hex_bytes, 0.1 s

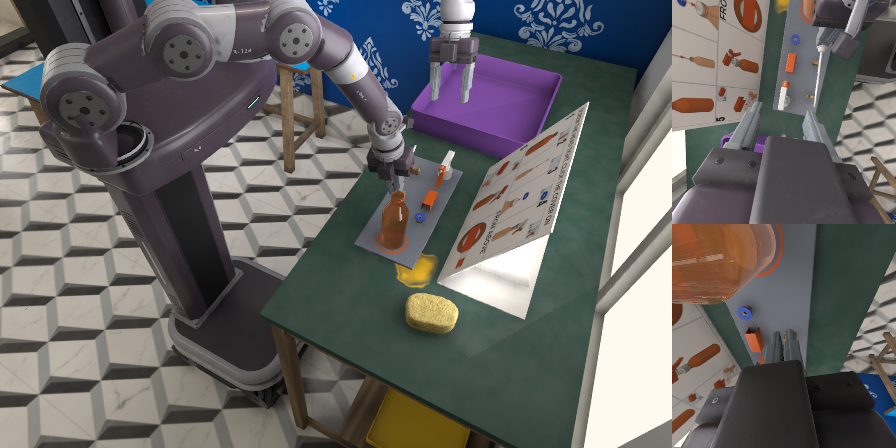R 142 736 745, 23 97 7, -91 18 38, 7. L 259 565 872, 2 93 -37, -85 21 48, 60. Base. Camera 814, 0 76 65, 100 0 0

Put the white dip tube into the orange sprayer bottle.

7C87A96C68917A26B8EEB8008008008008008005C9800800800
